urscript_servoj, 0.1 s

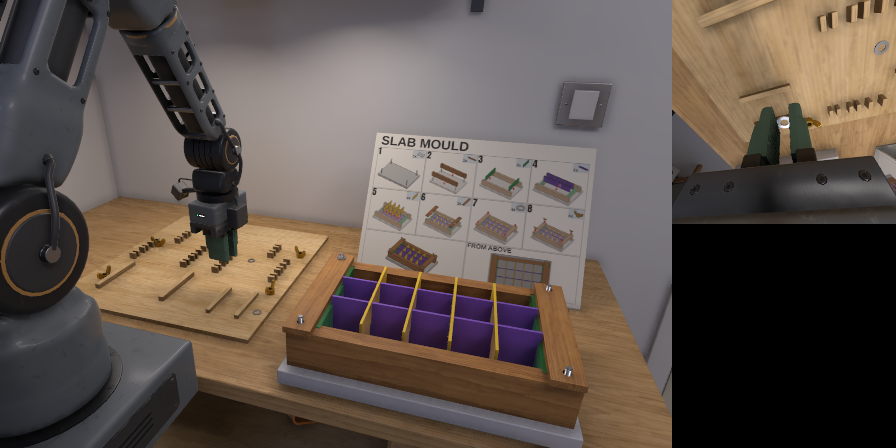R joints -1 25 122 1 32 -84, 439 7 96, 1 1 -100, 100 -10 1, 14. Torso joints 578. Base. Camera -201 -400 463, 88 27 -39, 30 -96 1
servoj([-0.0149, 0.4448, 2.1318, 0.0128, 0.5571, -1.4676])
rq_move(217)
set_torso([0.578])
set_base([0.000, 0.000, 0.0000])

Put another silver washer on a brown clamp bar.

servoj([0.1074, 0.3500, 2.2443, -0.0057, 0.5459, -1.5800])
rq_move(255)
set_base([0.000, 0.000, 0.0001])
